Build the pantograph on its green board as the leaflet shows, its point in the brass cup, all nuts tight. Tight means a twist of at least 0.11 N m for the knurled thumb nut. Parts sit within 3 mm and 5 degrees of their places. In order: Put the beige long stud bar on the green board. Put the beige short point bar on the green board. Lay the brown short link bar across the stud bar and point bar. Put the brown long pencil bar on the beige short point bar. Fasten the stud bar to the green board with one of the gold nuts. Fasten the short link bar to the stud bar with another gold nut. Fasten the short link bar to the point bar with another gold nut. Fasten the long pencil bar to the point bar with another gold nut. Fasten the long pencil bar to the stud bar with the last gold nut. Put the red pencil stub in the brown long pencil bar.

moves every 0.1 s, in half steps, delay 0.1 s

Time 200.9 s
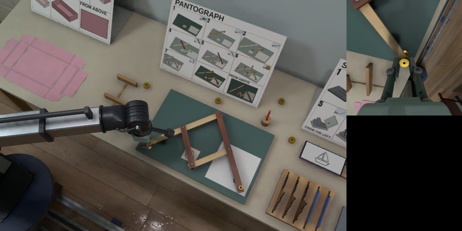C566 R462792353500600500484500401022e437735351

hold
R501500499500546500500
R501500499500594500500
R501500499500634500500
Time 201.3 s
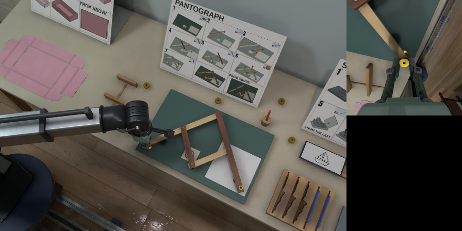C566 R462792353500600500479500402022e437735351

R501500499500652500500
R501500499500660500500
R501500499500662500500
R501500499500664500500
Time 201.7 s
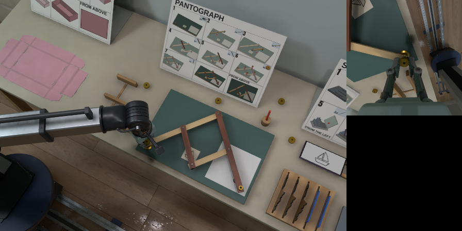C566 R462792353500600500411500454022e437735351

R501498499500664500500
R501498499500664500500
R501498499500664500500
R501498499500664500500
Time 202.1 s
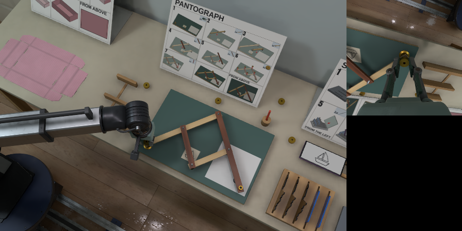C566 R462792353500600500404500529022e437735351

R501498499500664500500
R501498499500664500500
R500498500500664500500
R500498500500666500500
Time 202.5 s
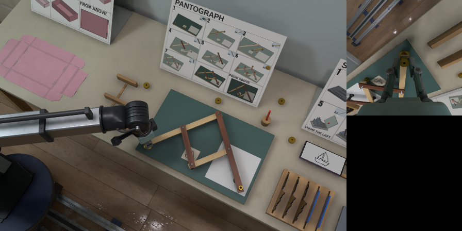C566 R462792353500600500474500596022e437735351

R500498500500666500500
R500498500500664500500
R500498500500664500500
R500498500500664500500
